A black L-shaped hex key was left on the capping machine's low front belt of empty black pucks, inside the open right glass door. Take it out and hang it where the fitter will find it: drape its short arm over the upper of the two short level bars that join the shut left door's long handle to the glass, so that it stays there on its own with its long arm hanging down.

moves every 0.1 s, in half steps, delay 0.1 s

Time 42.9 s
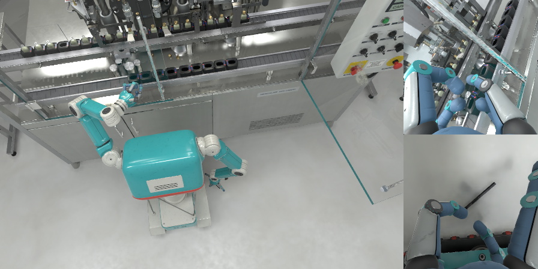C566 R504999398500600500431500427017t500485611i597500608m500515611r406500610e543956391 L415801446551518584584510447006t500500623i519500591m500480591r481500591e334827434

R514548490
R507538493
R502522498
R500514500
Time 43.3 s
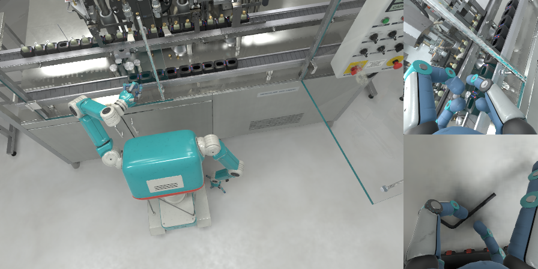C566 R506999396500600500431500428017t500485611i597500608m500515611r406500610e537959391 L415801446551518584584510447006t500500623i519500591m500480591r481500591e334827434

R500510500
R500504500
Rm500500501r498500498
Rt500504501m500496501
hold
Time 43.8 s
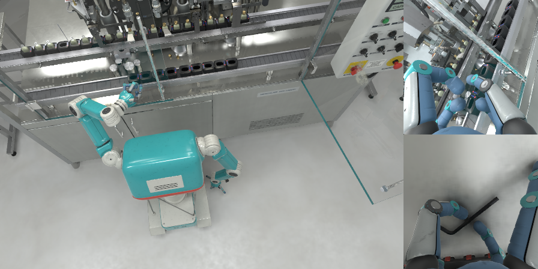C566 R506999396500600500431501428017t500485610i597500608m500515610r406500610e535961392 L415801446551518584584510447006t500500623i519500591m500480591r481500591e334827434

hold
Rt500504500m500495500
Rt500504500m500495500
Rt500504500m500495500
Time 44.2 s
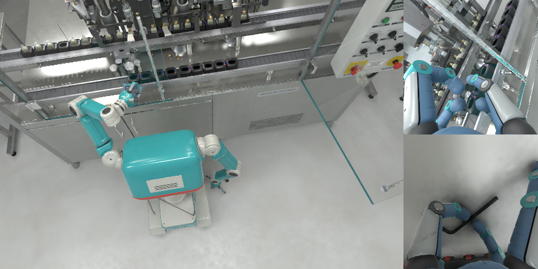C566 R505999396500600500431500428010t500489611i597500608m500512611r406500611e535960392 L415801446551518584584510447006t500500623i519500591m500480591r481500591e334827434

Rt500504501m500495501
Rt500504501
Rt500501501
Rt500501499i498500501m500497498r498500498
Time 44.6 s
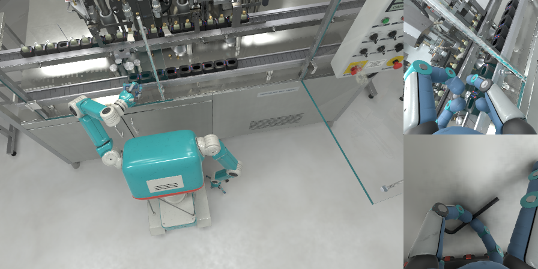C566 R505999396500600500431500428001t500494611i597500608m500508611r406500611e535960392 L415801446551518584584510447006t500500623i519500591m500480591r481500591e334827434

R502504500t500502497i495500504m500495496r501500501
Ri495500504r503500503
Rt500503498i495500504m500495497r505500504
Rt500503499i495500504r506500505
hold
